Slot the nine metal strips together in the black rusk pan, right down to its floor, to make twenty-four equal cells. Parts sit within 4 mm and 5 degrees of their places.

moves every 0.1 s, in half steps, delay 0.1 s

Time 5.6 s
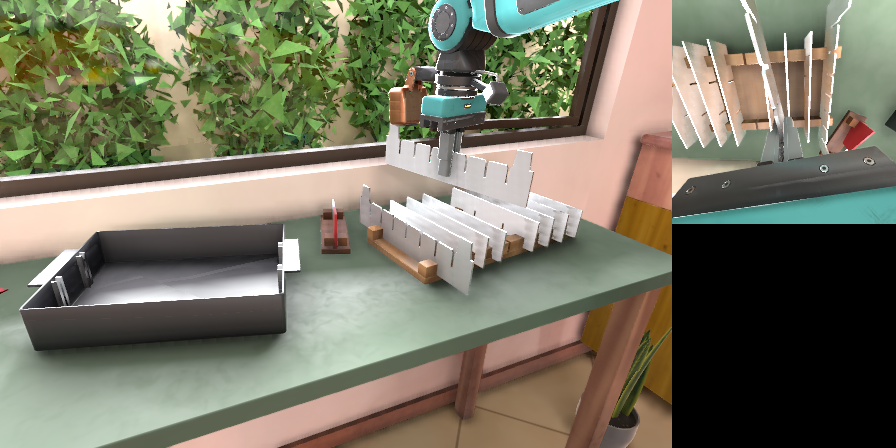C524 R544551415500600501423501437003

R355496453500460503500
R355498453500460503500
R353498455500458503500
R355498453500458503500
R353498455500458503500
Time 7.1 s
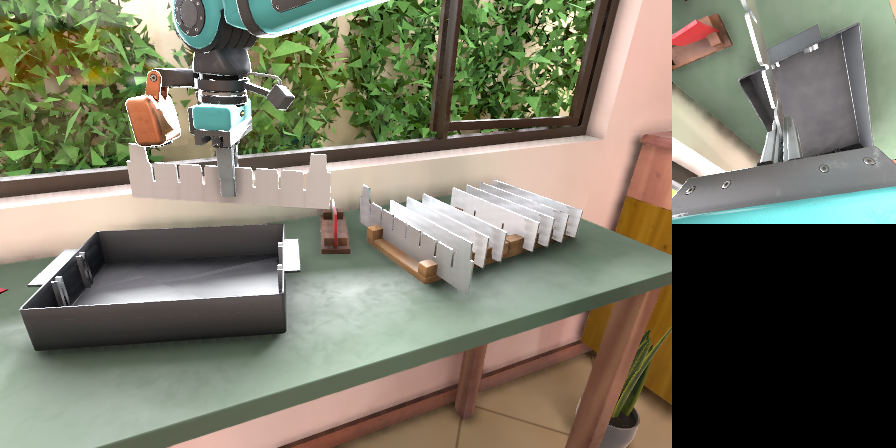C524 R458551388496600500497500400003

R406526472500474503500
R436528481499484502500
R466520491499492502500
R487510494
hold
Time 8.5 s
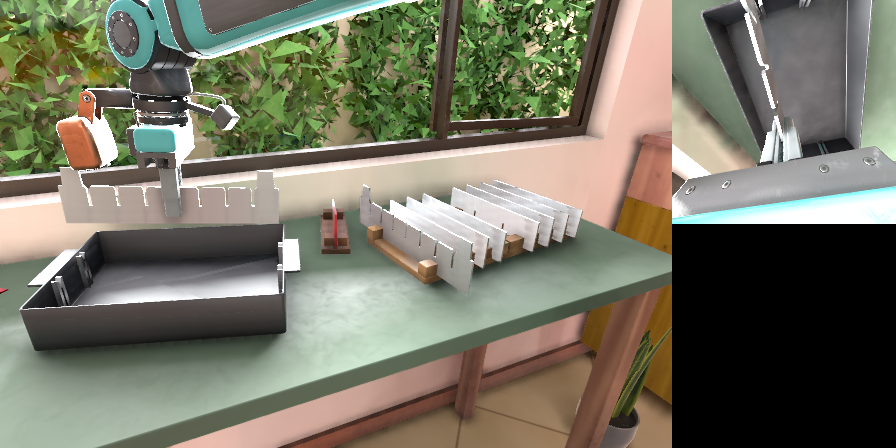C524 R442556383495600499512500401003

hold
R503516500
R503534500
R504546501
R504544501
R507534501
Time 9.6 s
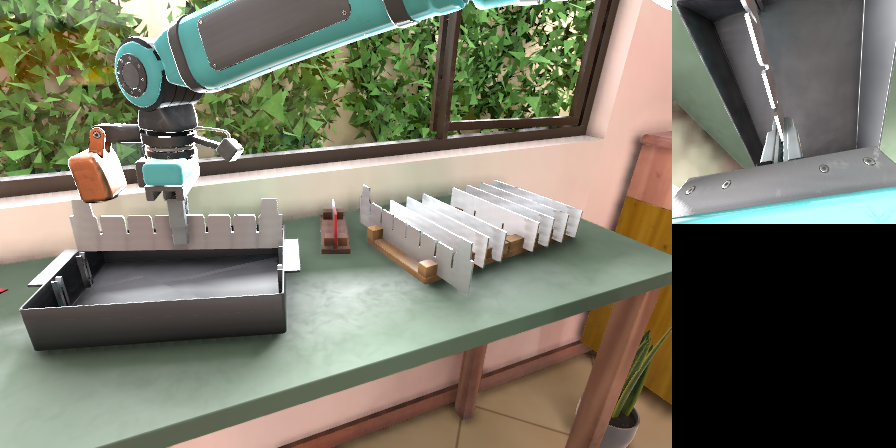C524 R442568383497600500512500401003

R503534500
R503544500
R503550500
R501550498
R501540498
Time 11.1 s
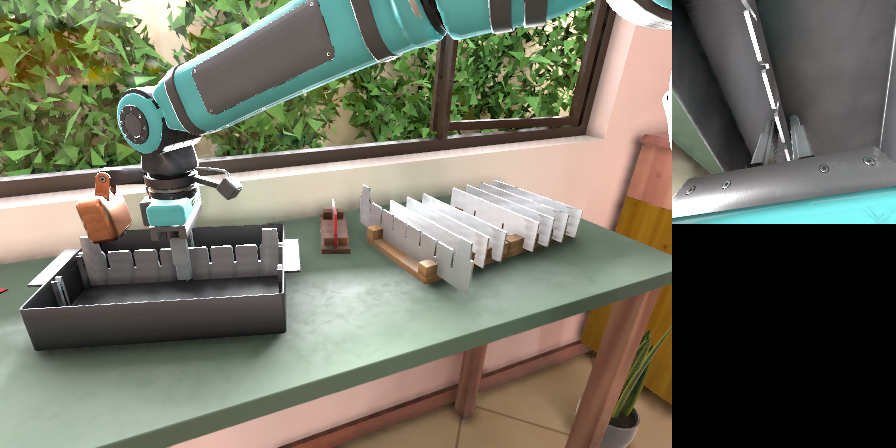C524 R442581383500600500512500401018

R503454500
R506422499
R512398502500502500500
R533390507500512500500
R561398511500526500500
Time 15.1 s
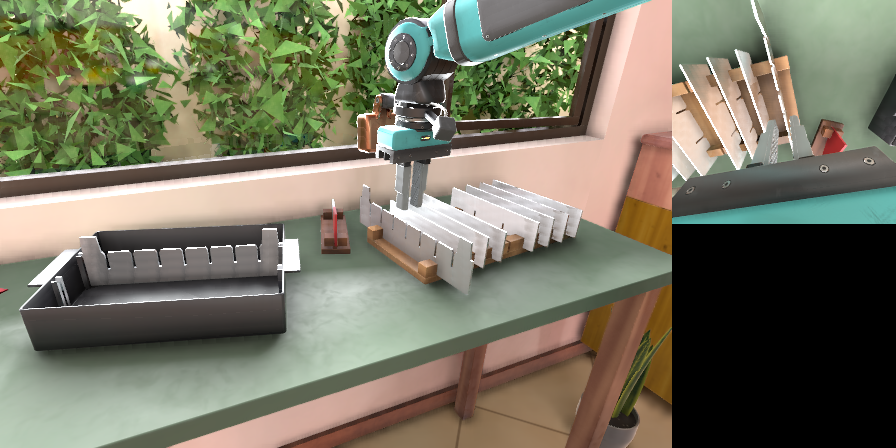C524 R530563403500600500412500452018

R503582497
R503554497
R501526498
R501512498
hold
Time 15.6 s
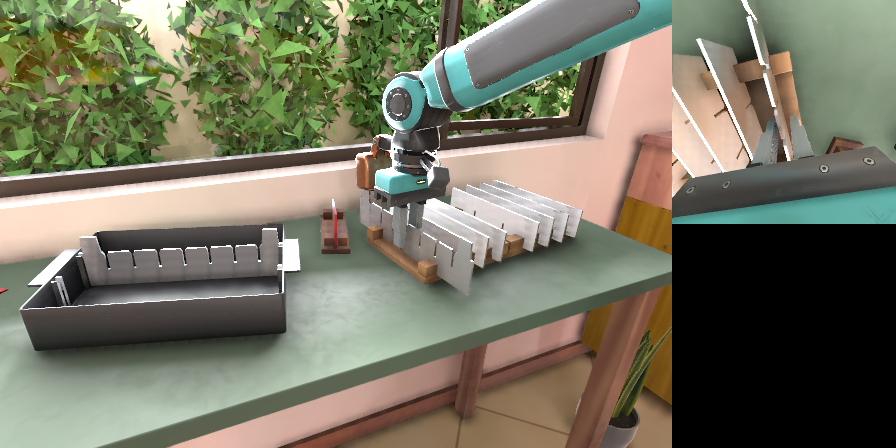C524 R530578402500600500412500452018

hold
hold
R500498500500500500482
hold
hold
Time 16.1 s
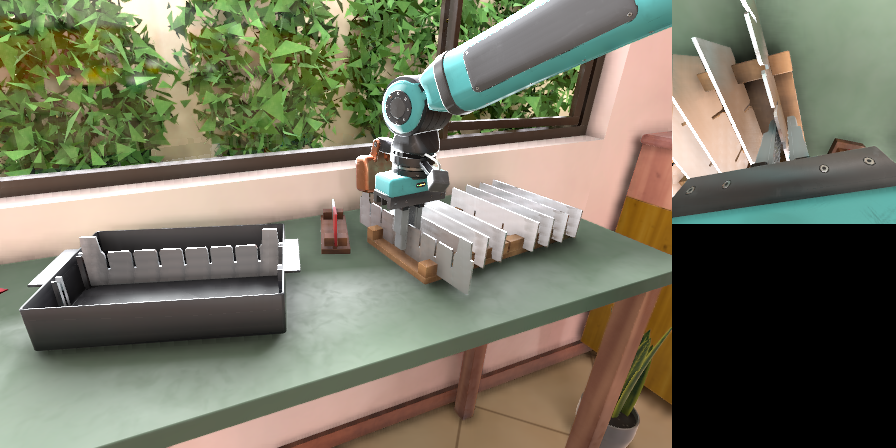C524 R530579403500600500412500452003

R501496498
R501494498
R501476498
R501450498
R501414498
R498386496
R478378489500494500500
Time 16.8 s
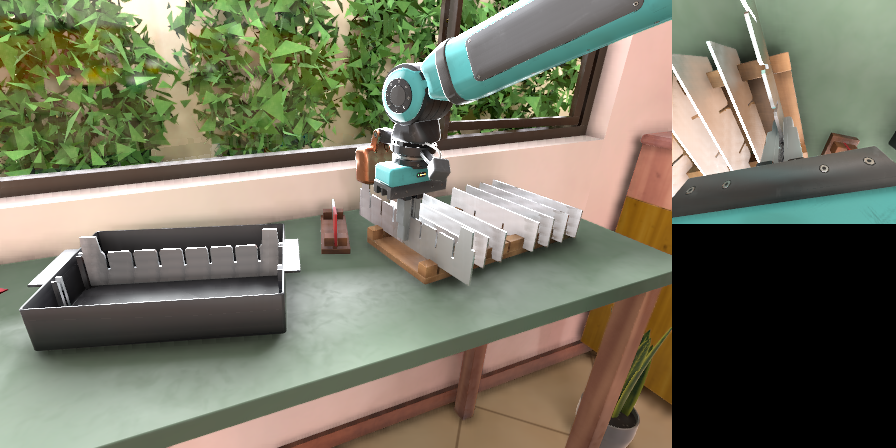C524 R529573403500600500412500452003

R451386478500484500500
R421418467500472500500
R399446456502460501500
R387472452502454501500
R381484449500450503500
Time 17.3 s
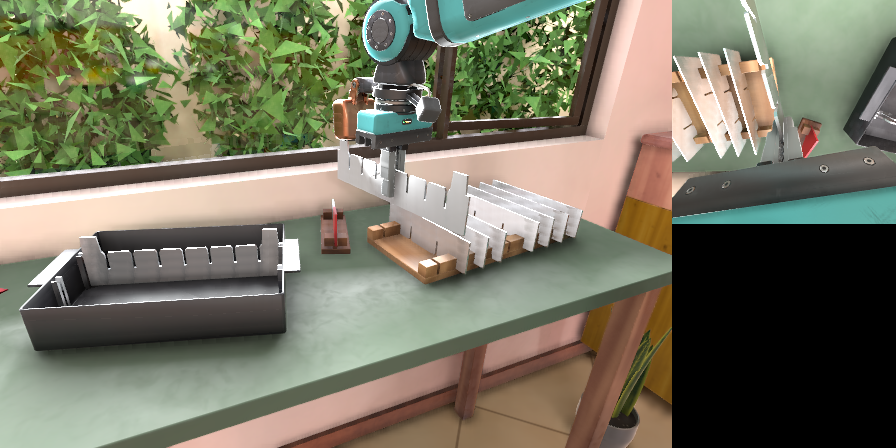C524 R519554398500600501419500441003

R380492448500450503500
R378496447500450503500
R378496447500450503500
R378498447500450503500
R378498447500450503500
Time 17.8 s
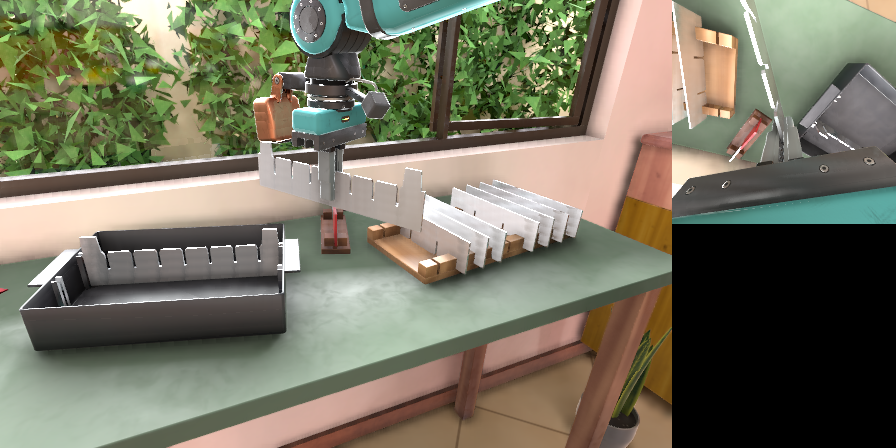C524 R495552388499600501444501417003

R378498447500450503500
R378498447500450503500
R380498448499450504500
R380500448499448504500
R380502448499450504500
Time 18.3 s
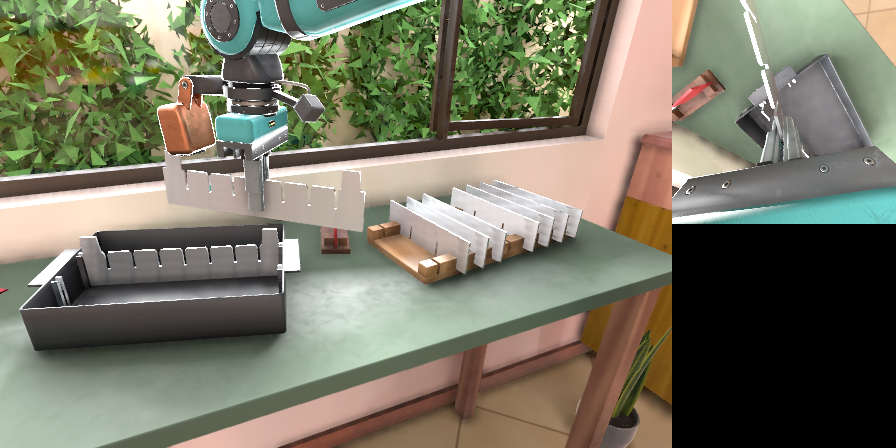C524 R470552377498600501475500403003

R384506449500452503500
R391510453500456503500
R414516463500466503500
R441520475
R467516486499490502500
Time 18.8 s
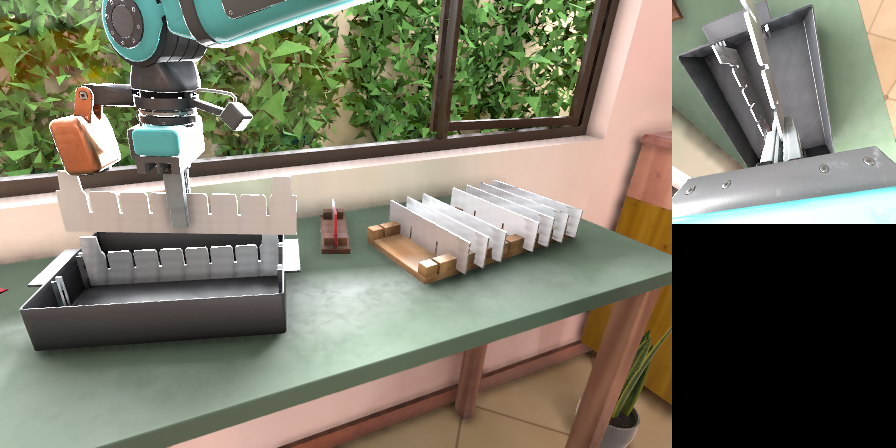C524 R448554367496600500507500400003

hold
R497500497
hold
hold
R503516500
R503534500
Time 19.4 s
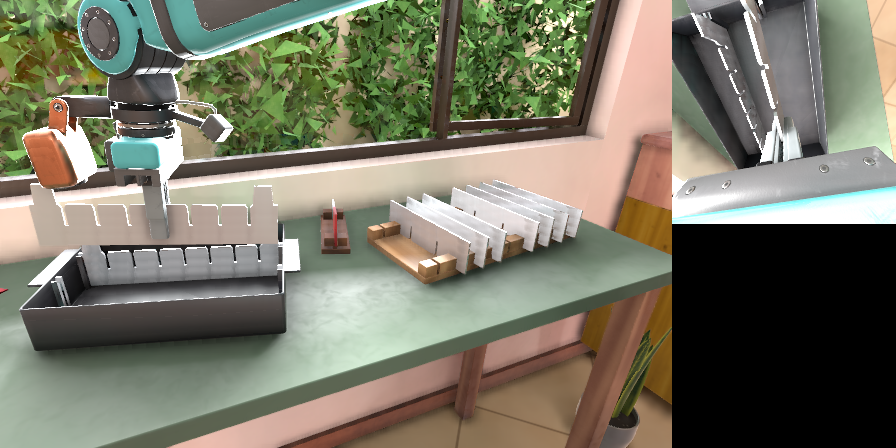C524 R443556366495600499512500401003

R503546500
R503544500
R506534499
R508526499
R508520499501500498500
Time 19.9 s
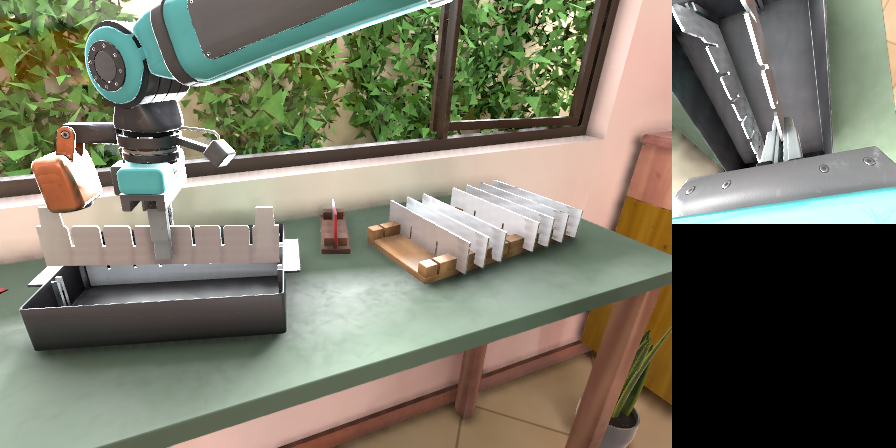C524 R443564366496600499512500401003

R506518499501500496500
R500520500501500493500
R500524500501500493500
R500534500
R501544498
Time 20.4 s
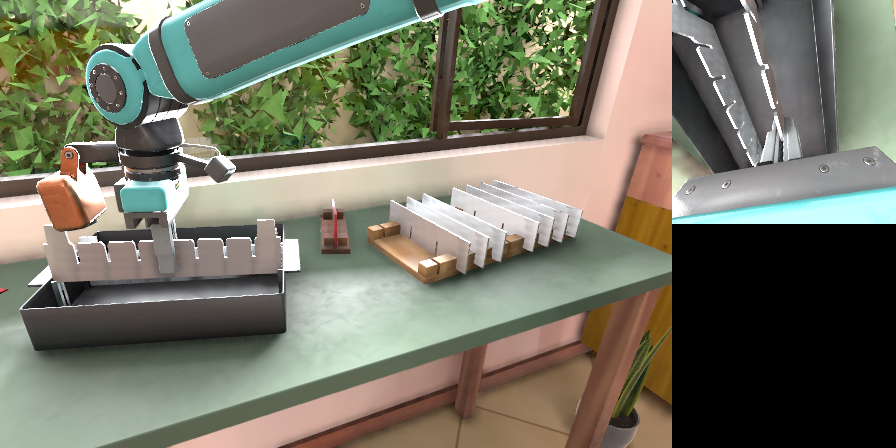C524 R444570366499600500512500401003

R501552498
R501552498
R503540500
R503524500
R503510500
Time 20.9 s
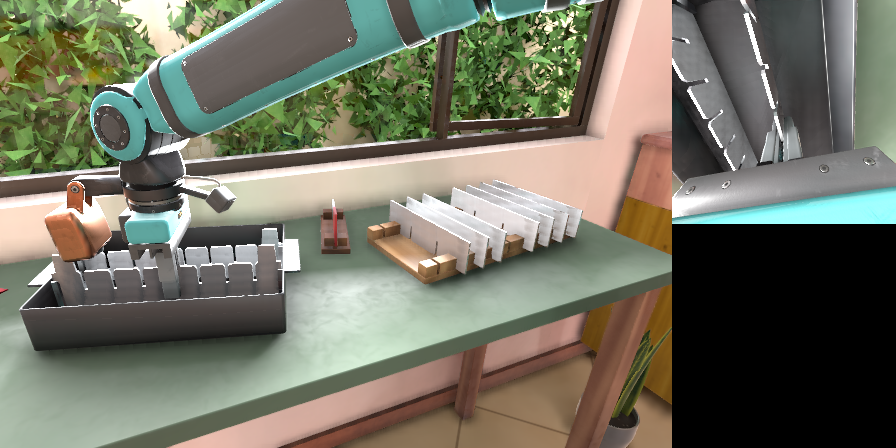C524 R444580366500600500512500401003

hold
hold
hold
R503500500500500500515
hold
R503498500
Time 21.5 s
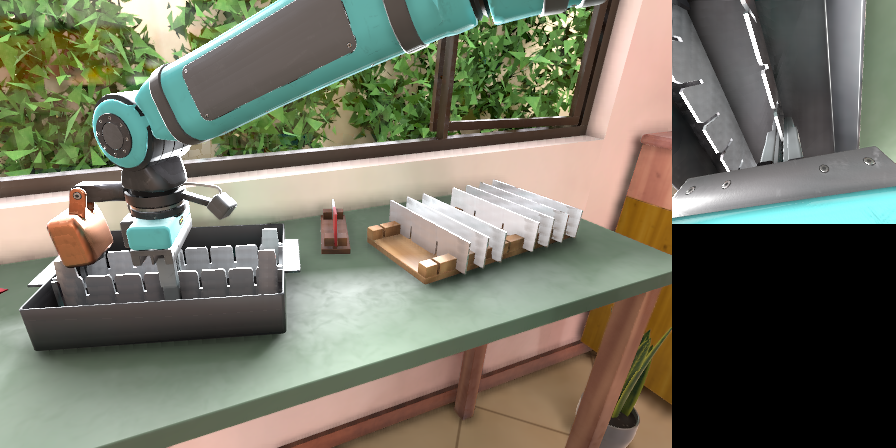C524 R444581366499600500512500401009

R503490500
R503474500
R503454500
R506420499
R512392502500502500500
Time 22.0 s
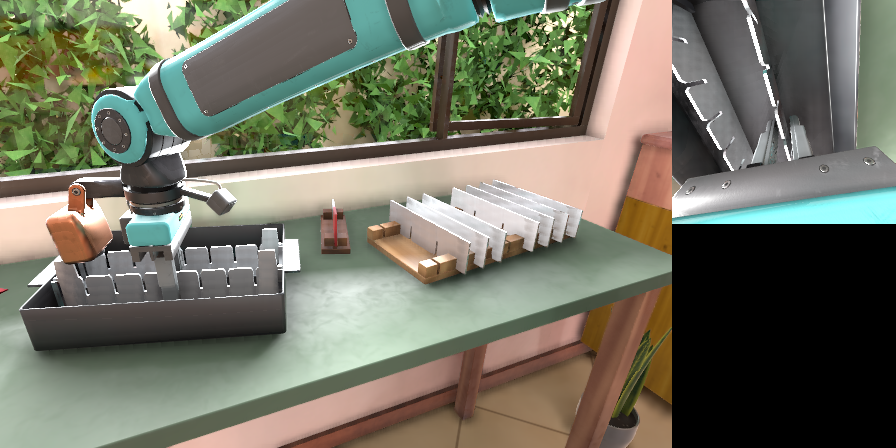C524 R444579366500600500512500401018

R538384513500514500500
R571396527500526500500
R602424540500538500500
R623450546500544500500
R633474549500548500500
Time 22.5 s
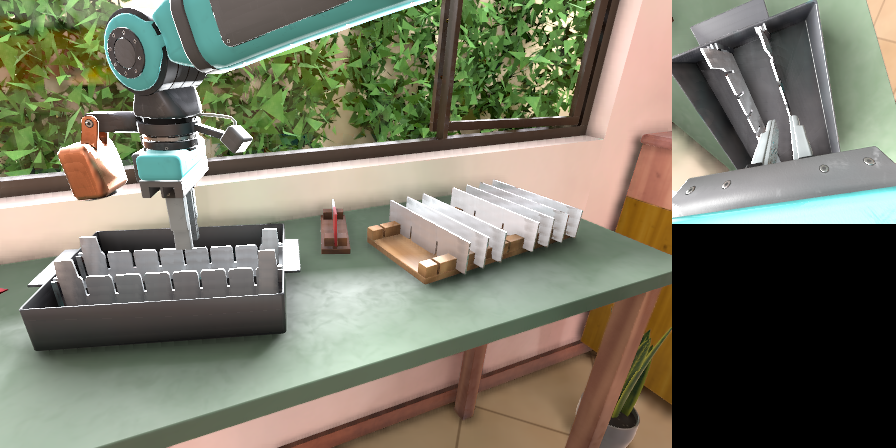C524 R452559369499600500501500400018

R639486551500548500500
R639494551501550498500
R639496551501548498500
R639498551501548498500
R639498551500548500500
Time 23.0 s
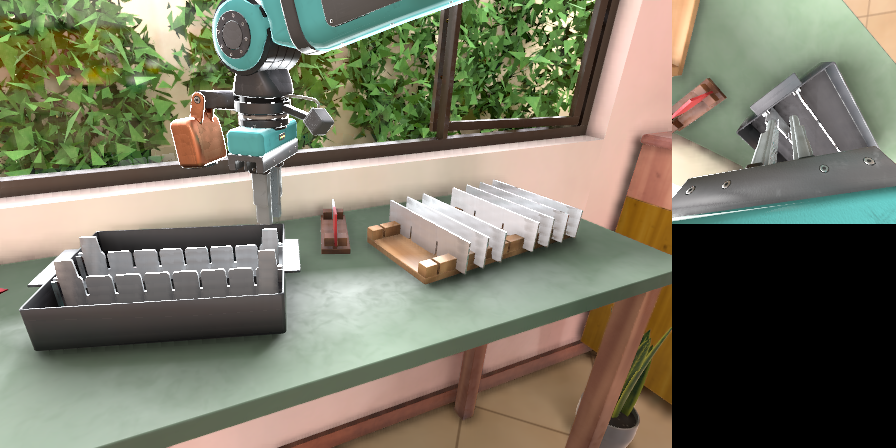C524 R479556380499600500467500405018

R639496551500548500500
R639496551501548498500
R640498553501548498500
R640500553501548498500
R639502554501548498500
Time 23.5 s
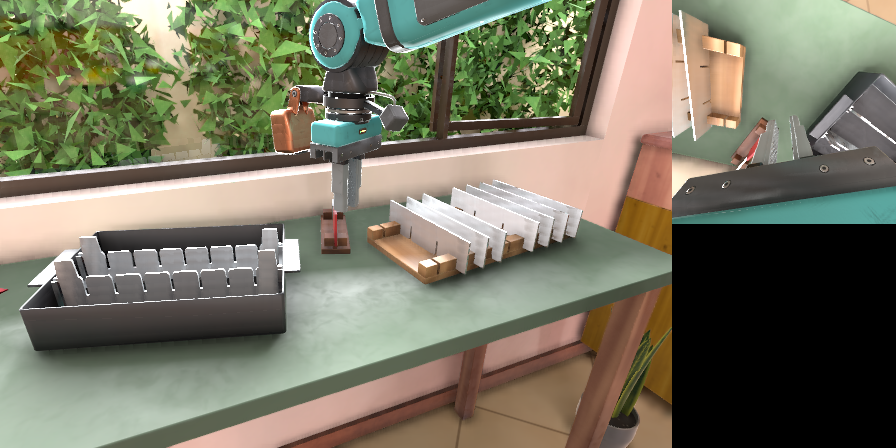C524 R506556390499600500438499422018

R636506552501548498500
R628512548501546498500
R617518544500540500500
R590526532500530500500
R561530524501518498500
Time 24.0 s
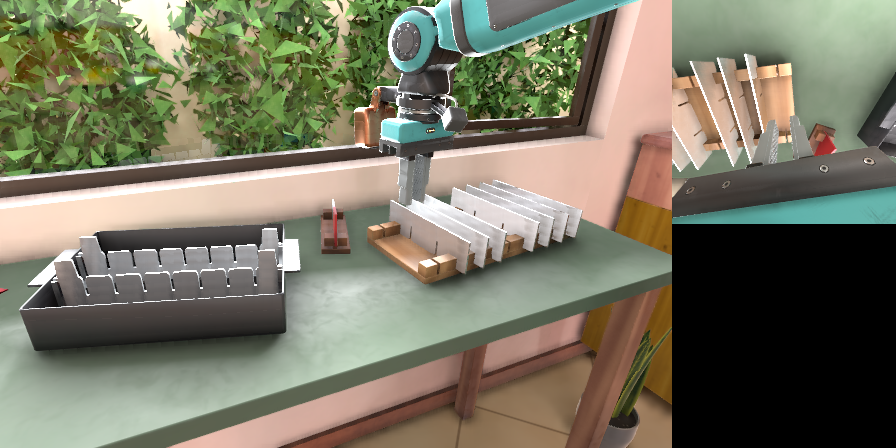C524 R532558401499600500416499446018

R534524512
hold
hold
R501500498500500500500
hold
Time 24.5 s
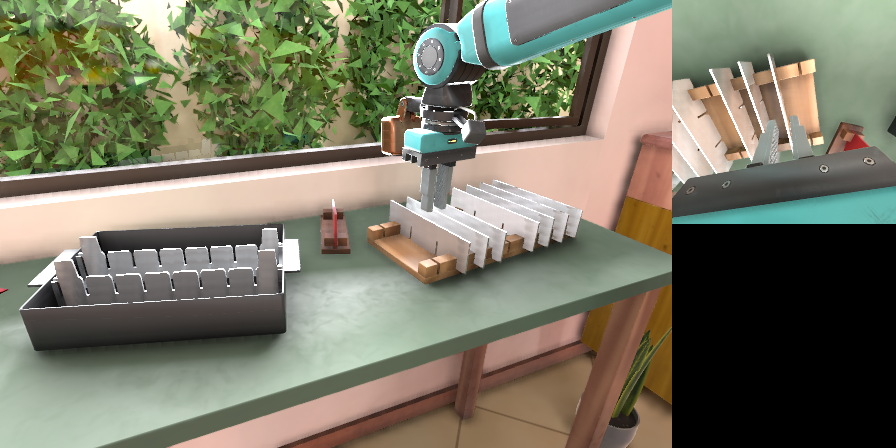C524 R540562404500600500412500452018

hold
R500524500
R500552500
R500574500
R501578498
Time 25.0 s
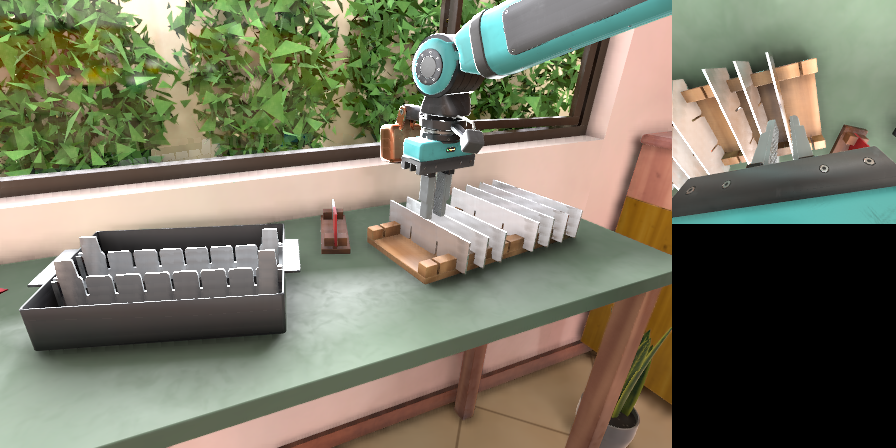C524 R540567404500600500412500452018

R501562498
R501544498
hold
R501510498
hold
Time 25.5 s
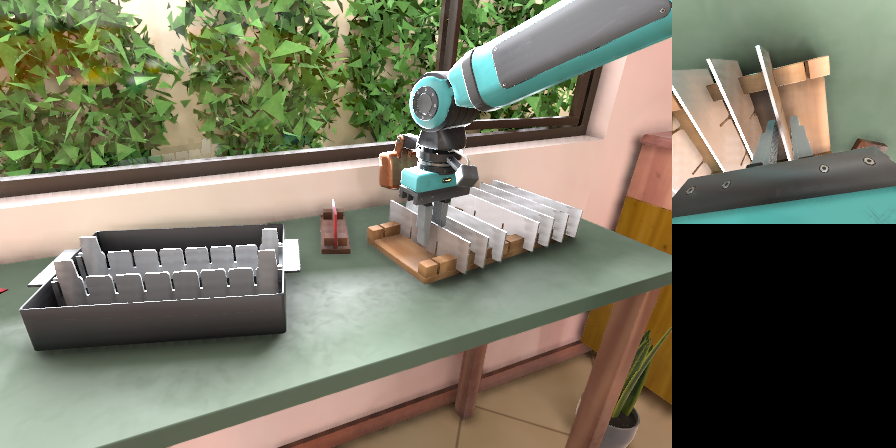C524 R540578404500600500412500452018

hold
hold
R501498498500500500482
hold
hold
hold
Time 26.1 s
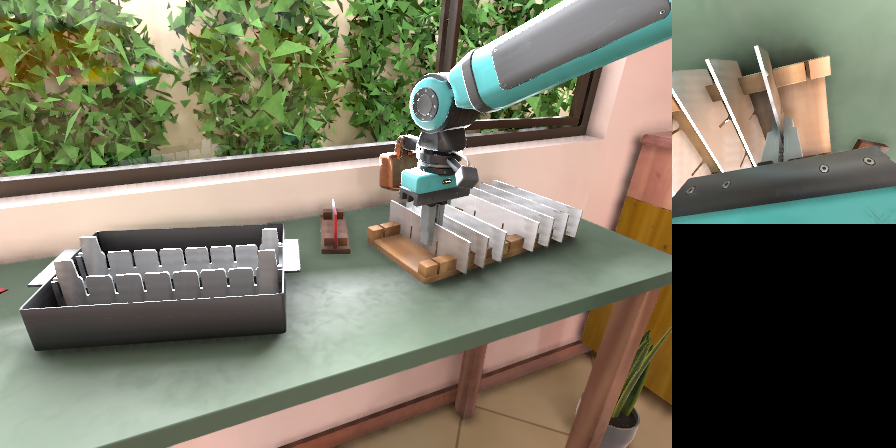C524 R540578404500600500412500452002

R501486498
R501464498
R501430498
R501396498
R484378495
R456378487500504500500
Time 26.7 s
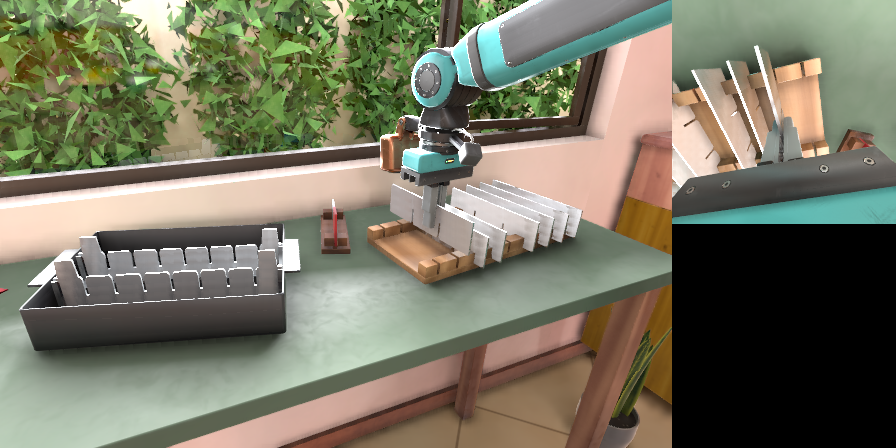C524 R540567404500600500412500452002

R421402477500506500500
R392434468502510501500
R371462462502510501500
R361482459502512501500
R356492458502512501500
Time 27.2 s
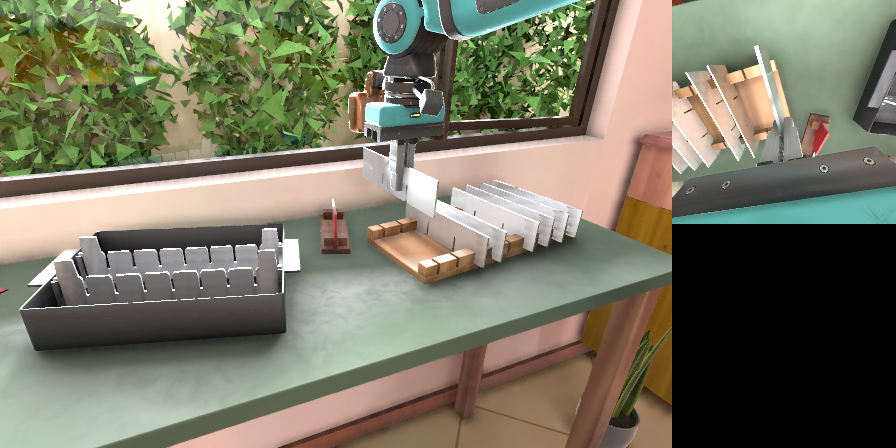C524 R522552399500600501410500457002

R355496456502514501500
R355496456503514503500
R355498456503514503500
R356498458502512504500
R355498459500512503500
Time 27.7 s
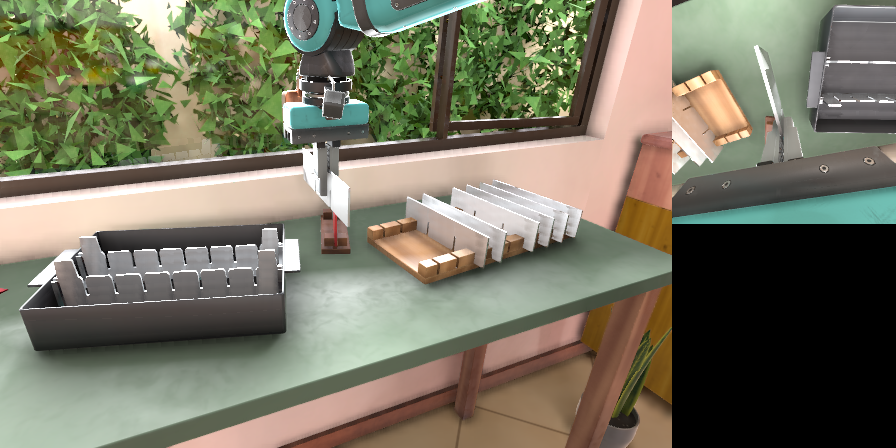C524 R493551390500600503406501466002

R355498459500512503500
R355498459502514501500
R356498458503514503500
R356498458503514503500
R358498459503512503500
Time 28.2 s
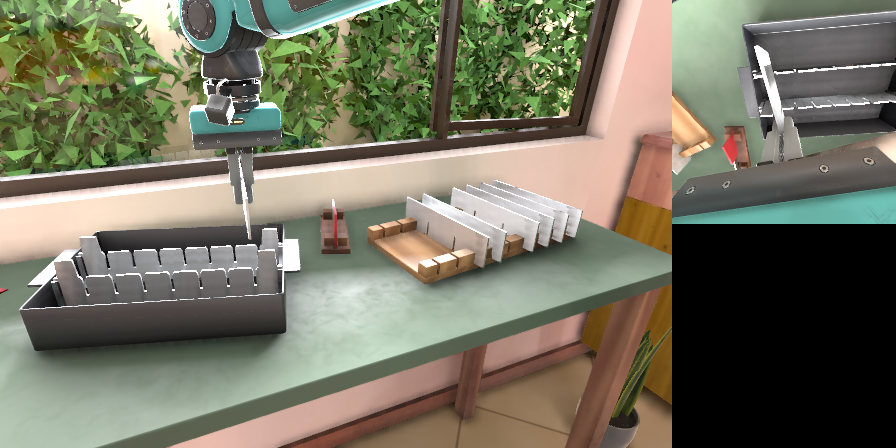C524 R464551382500600504403501474002

R358498459502512501500
R358498459502512501500
R356500458502512501500
R362504460502512501500
R371510462502512501500
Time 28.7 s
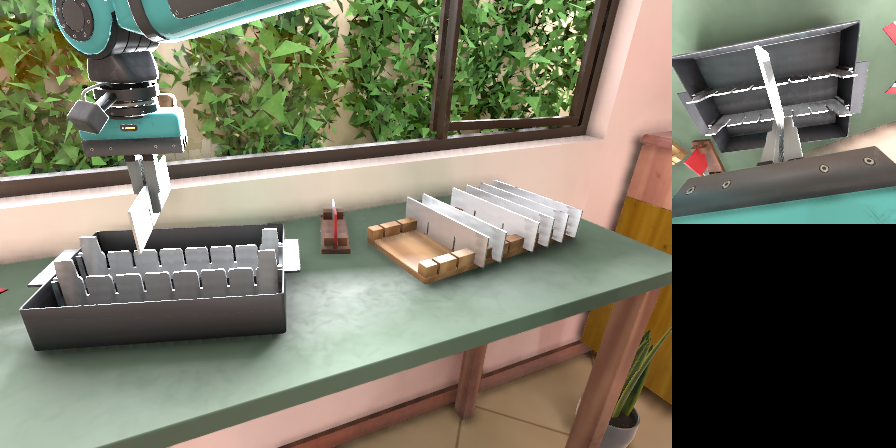C524 R435551373500600506402501483002

R392516468502510501500
R419520475
R450520485500504503500
R475512493
hold
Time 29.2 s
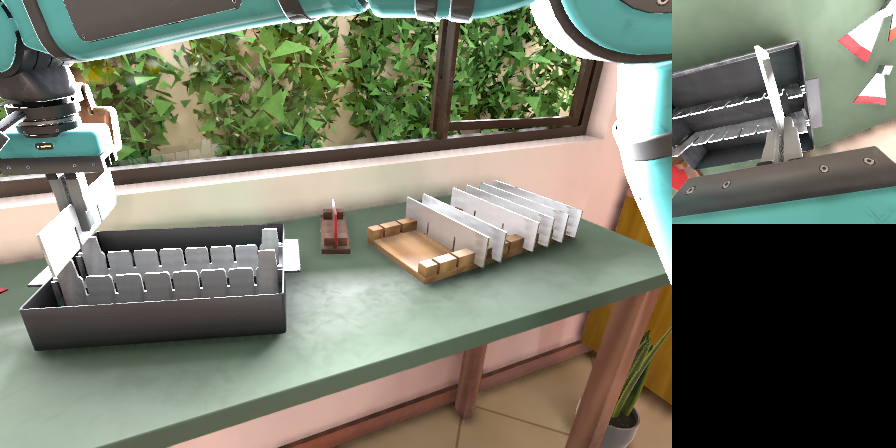C524 R416556368500600507401501488002

hold
hold
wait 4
R506494499
hold
hold
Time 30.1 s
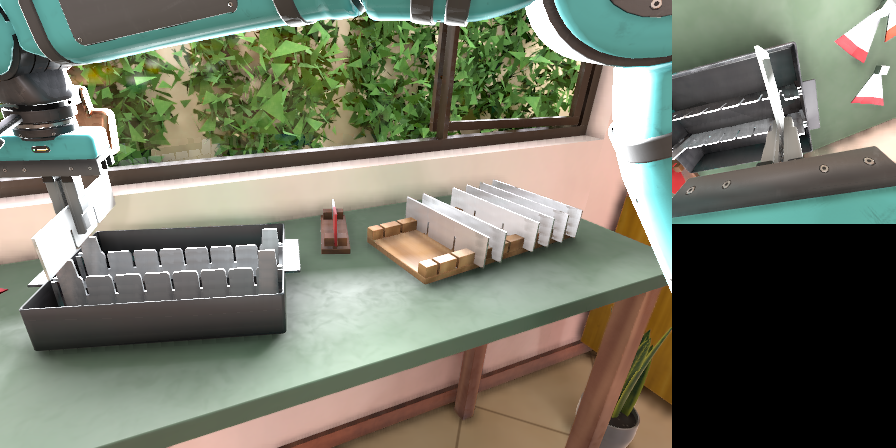C524 R415556368499600507401500488002

R503496500
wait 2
R503516500
R503534500
R503544500
R503542497
